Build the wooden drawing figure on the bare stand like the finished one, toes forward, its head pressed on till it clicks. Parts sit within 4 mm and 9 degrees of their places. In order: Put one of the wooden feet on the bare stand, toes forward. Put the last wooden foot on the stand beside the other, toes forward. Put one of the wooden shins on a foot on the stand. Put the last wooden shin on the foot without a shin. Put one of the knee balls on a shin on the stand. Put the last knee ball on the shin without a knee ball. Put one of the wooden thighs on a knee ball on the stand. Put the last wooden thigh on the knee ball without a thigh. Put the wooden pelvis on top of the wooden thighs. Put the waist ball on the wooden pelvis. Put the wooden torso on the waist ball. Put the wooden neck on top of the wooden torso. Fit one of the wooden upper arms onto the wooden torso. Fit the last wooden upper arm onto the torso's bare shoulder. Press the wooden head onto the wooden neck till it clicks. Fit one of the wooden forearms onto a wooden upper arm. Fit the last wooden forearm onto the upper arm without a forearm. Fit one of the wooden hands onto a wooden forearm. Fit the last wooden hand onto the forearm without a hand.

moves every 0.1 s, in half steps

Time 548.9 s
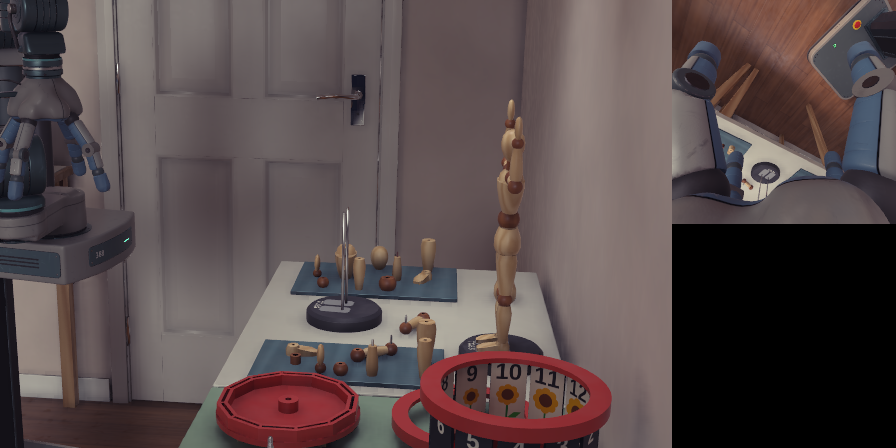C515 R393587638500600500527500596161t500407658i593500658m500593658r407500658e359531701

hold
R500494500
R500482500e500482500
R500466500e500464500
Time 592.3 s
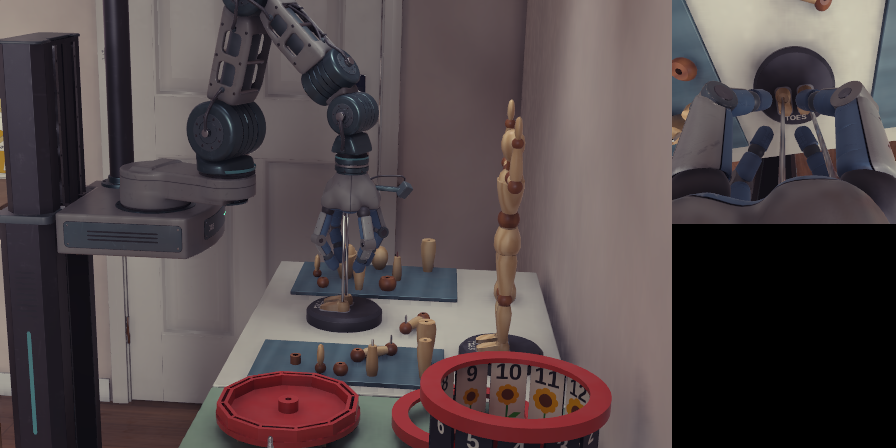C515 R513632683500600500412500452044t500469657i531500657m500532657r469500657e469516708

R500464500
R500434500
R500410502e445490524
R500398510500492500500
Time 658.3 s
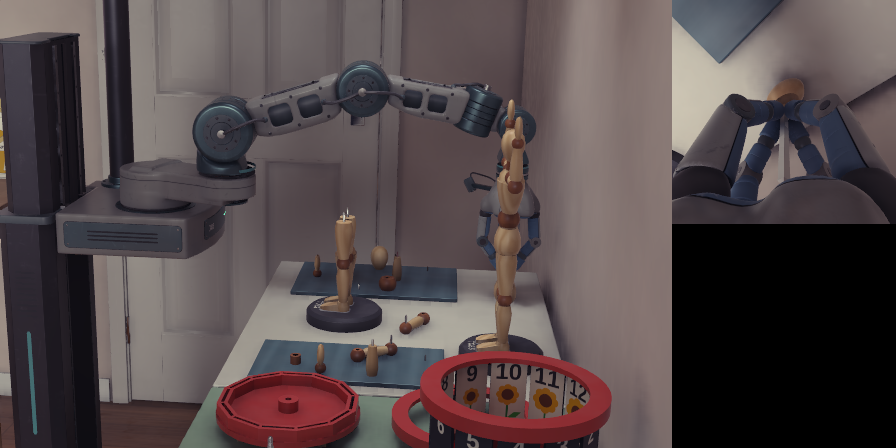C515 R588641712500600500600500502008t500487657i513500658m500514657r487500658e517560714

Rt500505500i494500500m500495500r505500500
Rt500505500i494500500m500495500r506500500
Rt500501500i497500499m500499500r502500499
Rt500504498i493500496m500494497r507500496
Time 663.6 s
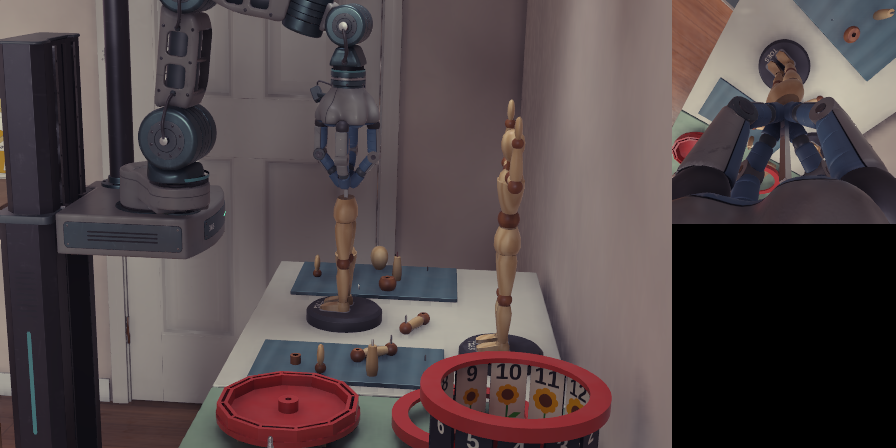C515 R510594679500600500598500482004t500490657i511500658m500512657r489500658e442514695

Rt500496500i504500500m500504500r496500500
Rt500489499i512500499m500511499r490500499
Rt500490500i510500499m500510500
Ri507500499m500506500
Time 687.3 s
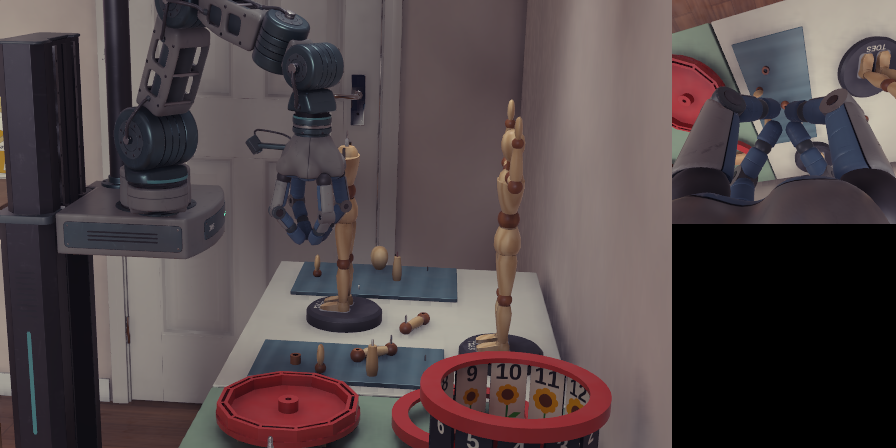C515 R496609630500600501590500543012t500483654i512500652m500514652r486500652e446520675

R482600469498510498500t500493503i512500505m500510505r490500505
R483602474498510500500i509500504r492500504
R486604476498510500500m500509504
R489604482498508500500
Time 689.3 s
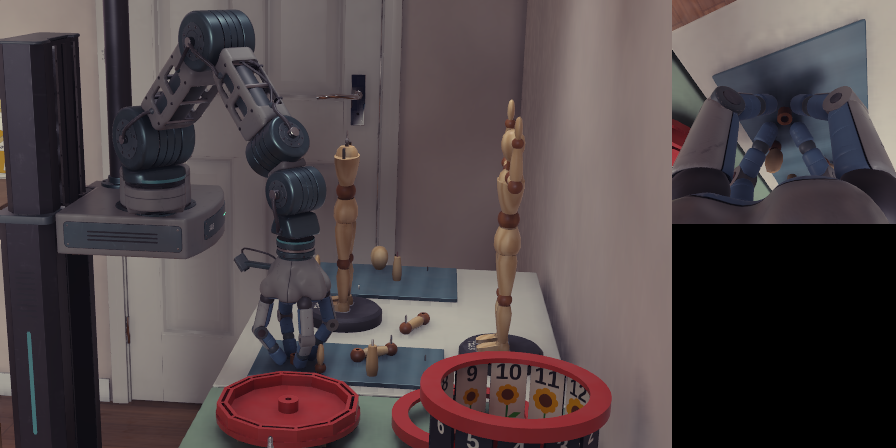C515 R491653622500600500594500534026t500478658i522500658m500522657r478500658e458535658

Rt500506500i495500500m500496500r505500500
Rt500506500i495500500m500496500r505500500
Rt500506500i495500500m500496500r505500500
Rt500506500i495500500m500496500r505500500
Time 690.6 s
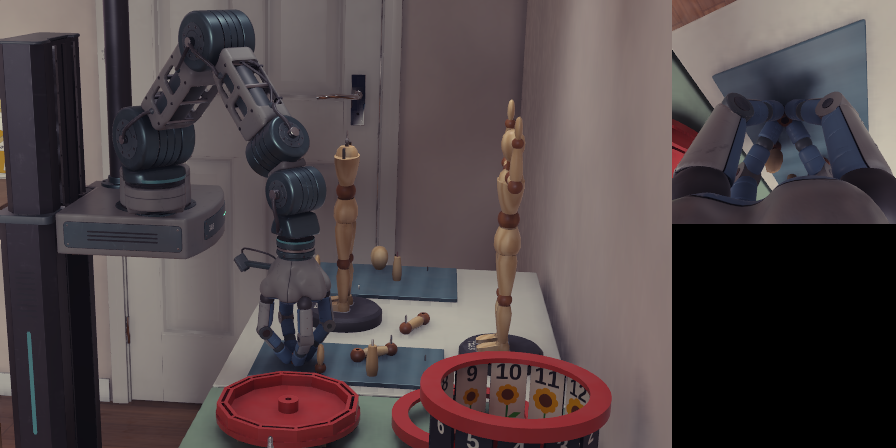C515 R491653622500600500594500534011t500487657i515500657m500516657r485500657e458535658

R500482500
R502460502
R503428508
R506404513
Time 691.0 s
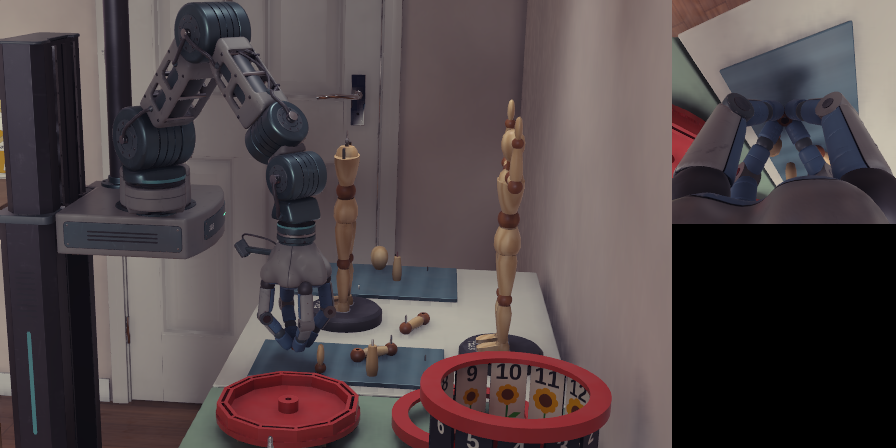C515 R492644623500600500594500534011t500487657i515500657m500516657r485500657e455530662

R510390521e463458545
R513388528500498502500
R514388534500494502500
R517390542500490500500
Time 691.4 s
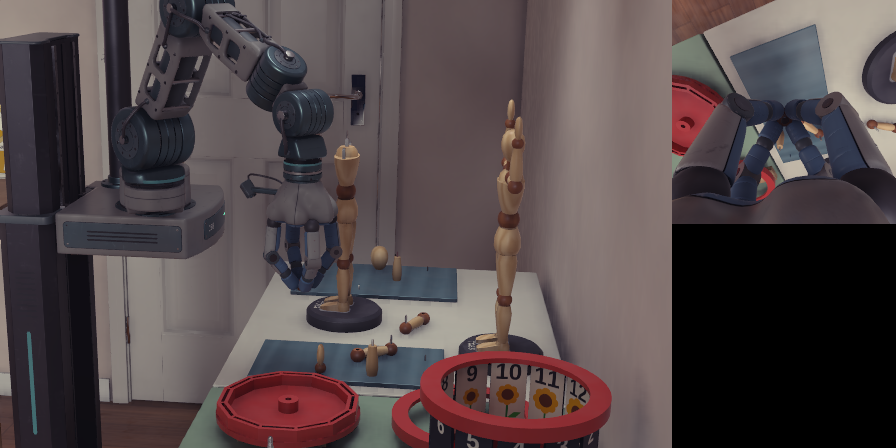C515 R494621628500600499593500536011t500487657i515500657m500516657r485500657e448522672

R520394545502488500500
R519396549502490502500
R522400555502490502500
R523402559500490502500
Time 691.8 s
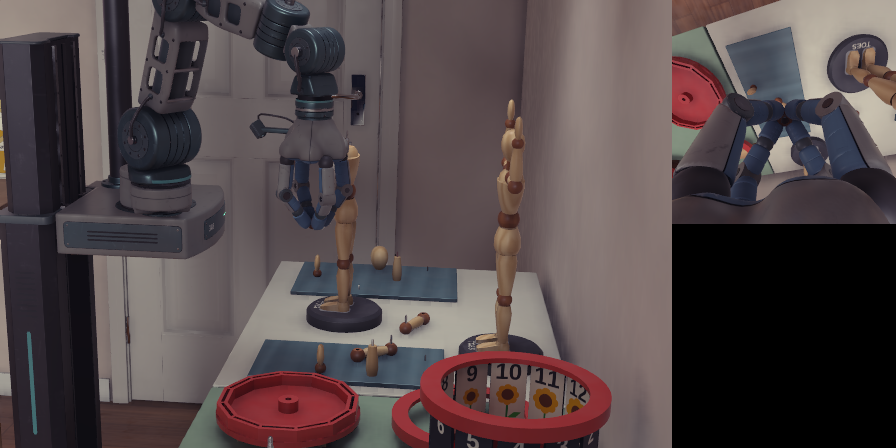C515 R498599639500600500590500543011t500487657i515500657m500516657r485500657e443517682

R523404563500490502500
R526406569502488500500
R527412574502488500500
R524416579500490502500
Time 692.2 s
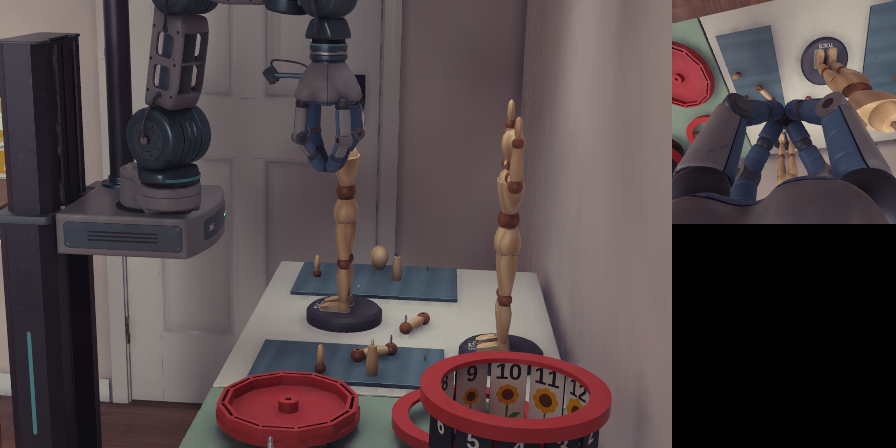C515 R503579653501600499587500550011t500487657i515500657m500516657r485500657e441515690

R525426587500490502500e501498520
R526436591502490502500
R521456586500490502500
R520478578500492500500
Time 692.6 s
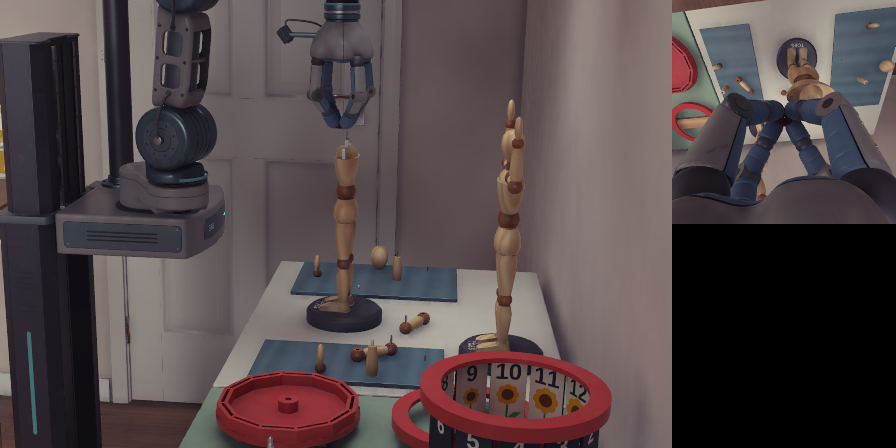C515 R508566671500600500583500556011t500487657i515500657m500516657r485500657e441514695

R514502554
R505518528
R502516510
hold
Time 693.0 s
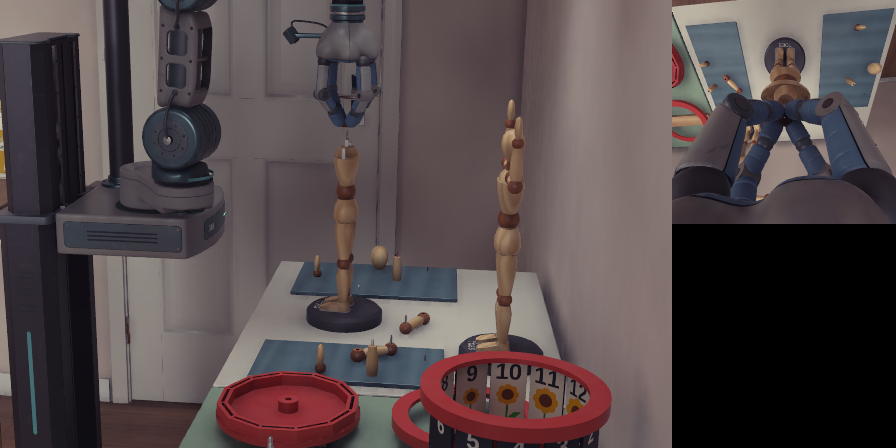C515 R510568678500600500582500557011t500487657i515500657m500516657r485500657e441514697

hold
hold
hold
R500502500
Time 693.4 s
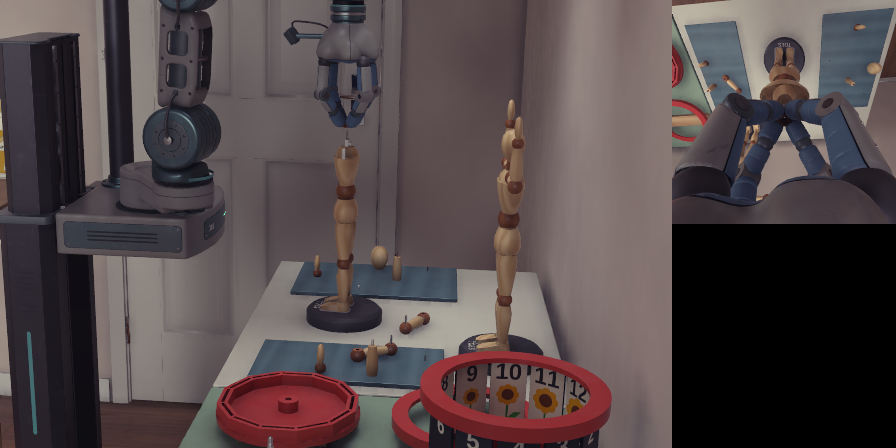C515 R510568679500600500582500557011t500487657i515500657m500516657r485500657e441514697

R500506500
R500510500
R500512500
R502510498e502502486
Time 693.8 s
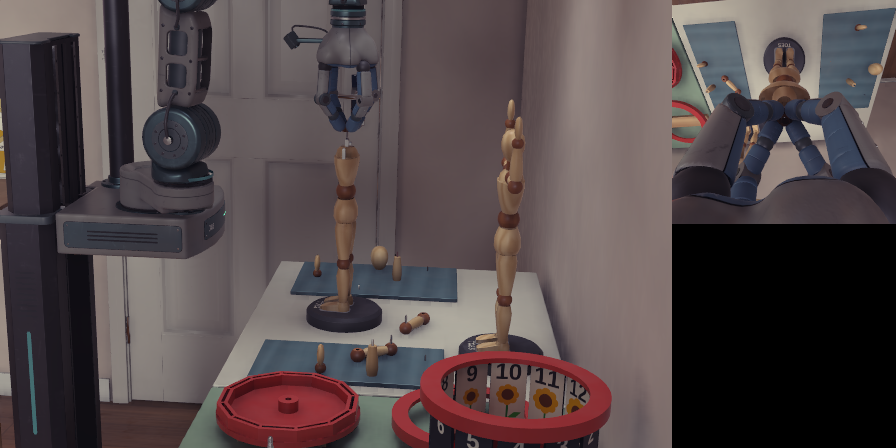C515 R510570679500600500582500557011t500487657i515500657m500516657r485500657e441514697

R502508498e498506466
R498508498e497508462
R496506501500500500500e498506478
Re501502492
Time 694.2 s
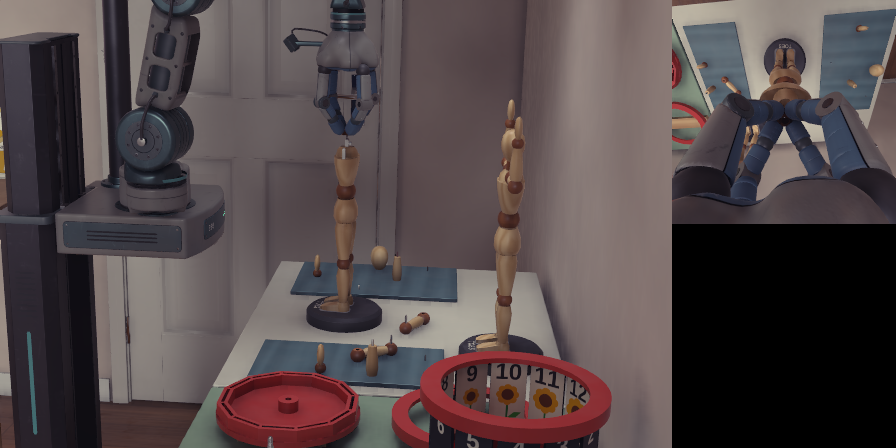C515 R510571679500600500582500557011t500487657i515500657m500516657r485500657e440515691

hold
hold
hold
R500502502
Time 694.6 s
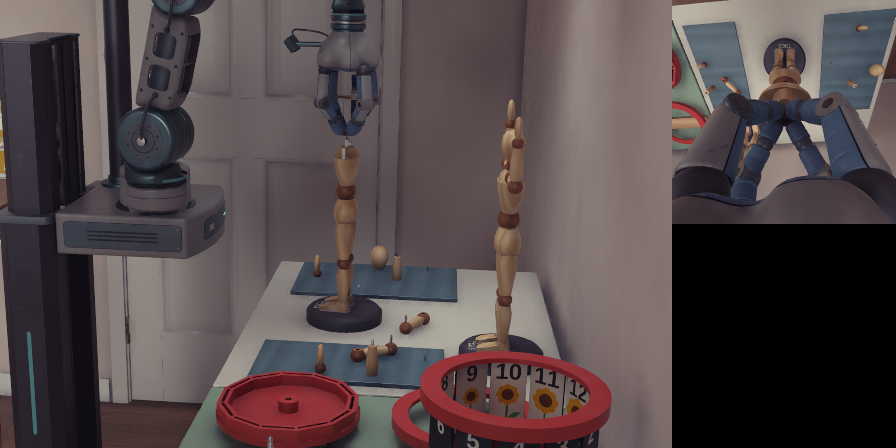C515 R510571679500600500582500557011t500487657i515500657m500516657r485500657e440515691

R502506500e501506492
R500510500e500510486
R498512498e500512488
R498514500e497510492
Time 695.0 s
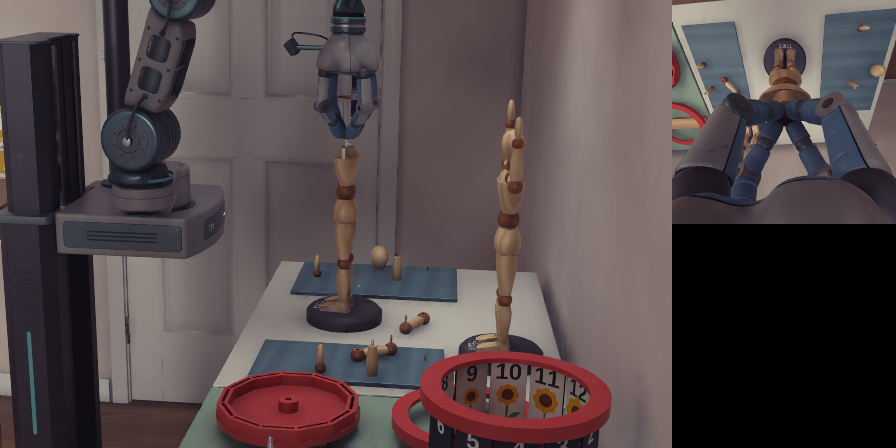C515 R510573679500600500582500558011t500487657i515500657m500516657r485500657e440517689

R500514502e497512494
R498514500e499510494
R498514500e497510496
R502512500
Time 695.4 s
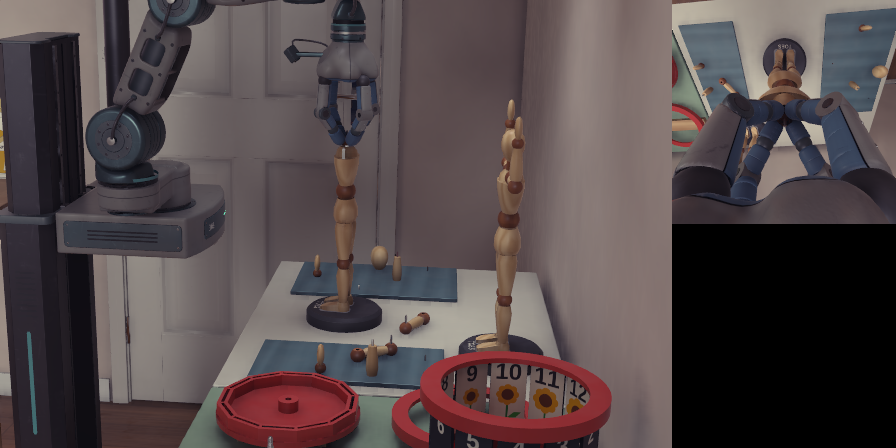C515 R510576679500600500582500557011t500487657i515500657m500516657r485500657e440519688

R500504500
hold
hold
Rt500505498i492501496m500491496r508501496
Rt500501499i498500499m500498499r502500499
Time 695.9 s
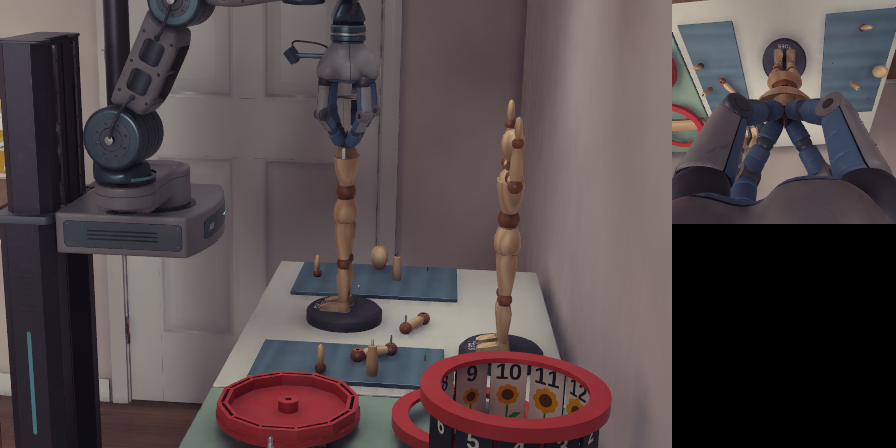C515 R510576679500600500582500557011t500486657i515500657m500516657r485500657e440520688

Rt500499500i501500500m500501500r499500500
Rt500497500i503500500m500504500r497500500
Rt500494500i505500500m500505500r495500500
Rt500491500i508500500m500508500r492500500
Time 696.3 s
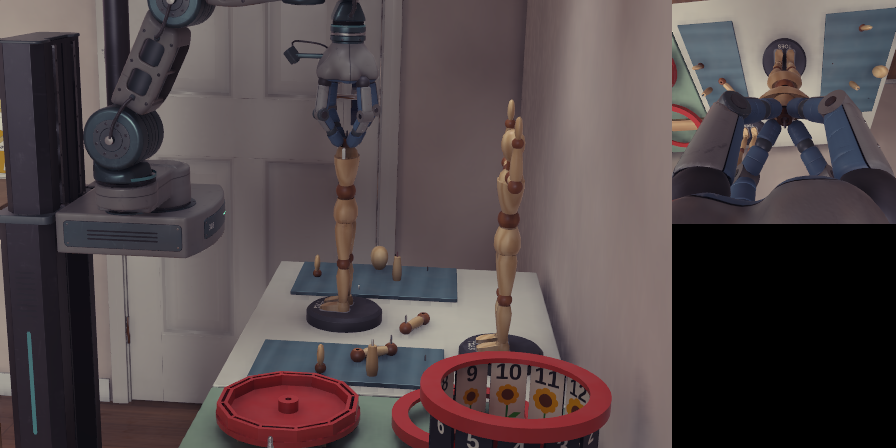C515 R510576679500600500582500557018t500483657i518500657m500520657r482500657e440520688

Rt500493500i506500500m500504500r495500500
Ri503500500
Rt500499500m500499500
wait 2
R500484498500502500500
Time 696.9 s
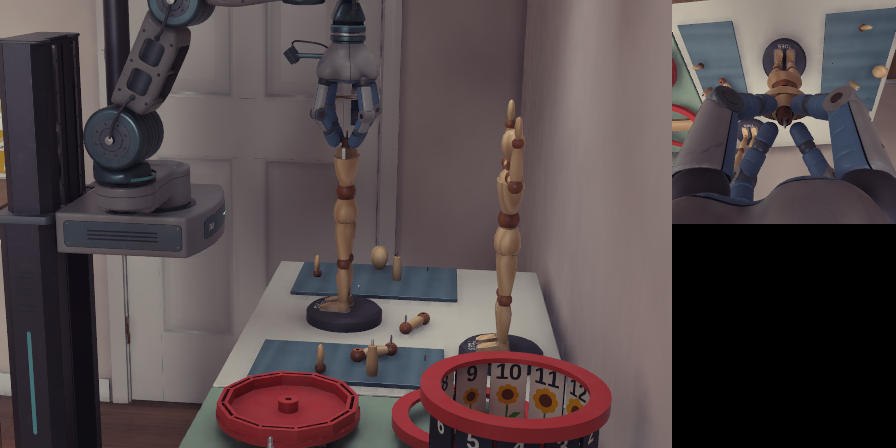C515 R510576679500600500582500557028t500476657i523500657m500523657r477500657e440520688

R499466492500506500500e499476516
R496456476500510500500e501476518
R493456461500516500500e507490505
R493472436500520500500
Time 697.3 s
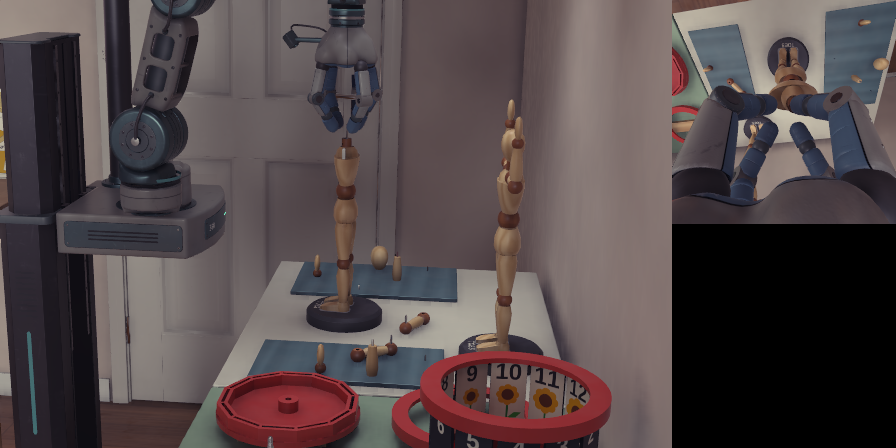C515 R509568674500600500586500551028t500476657i523500657m500523657r477500657e440516690

R496500419500522500500t500494500i507500500m500507500r493500500
R503532414498524500500t500489500i511500500m500511500r489500500
R509556413498528500500
R512574421500528500500t500494500
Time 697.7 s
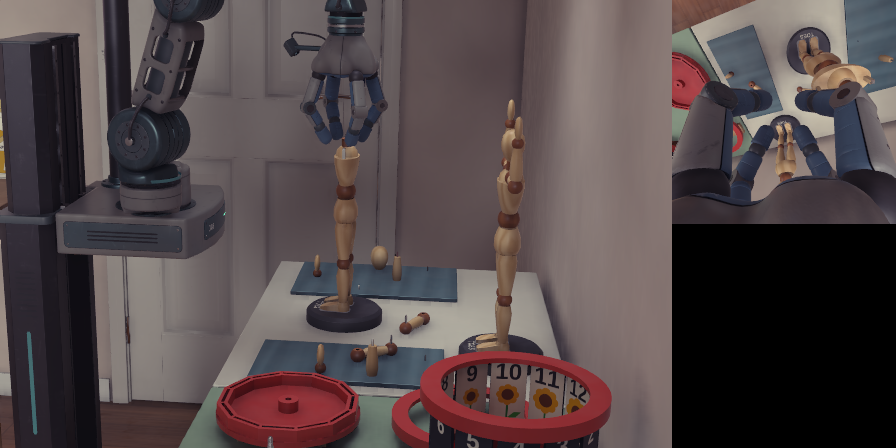C515 R509573657500600500594500535045t500468657i531500657m500531657r469500657e444518684

R516584428500528500500
R520592438500528500500
R521596446498530500500
R524600453498530498500
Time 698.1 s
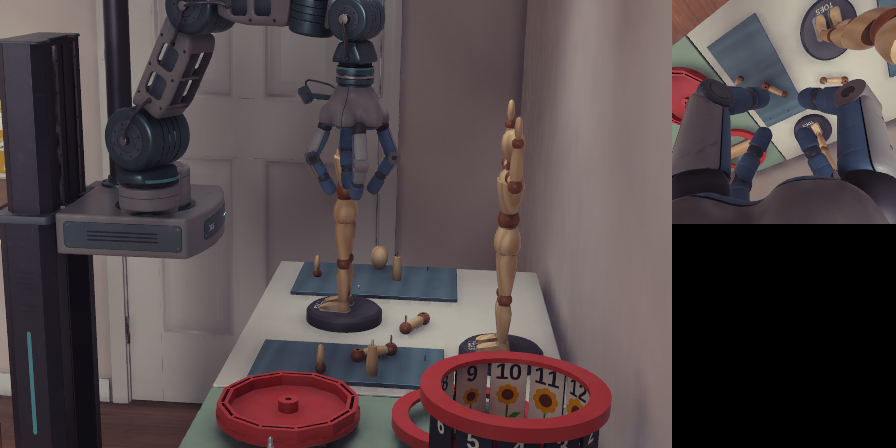C515 R513592643499600501599501515049t500466657i534500657m500534657r466500657e451522677

R523602459498528498500
R522604464498528498500
R524606465498530498500
R523606470500530498500
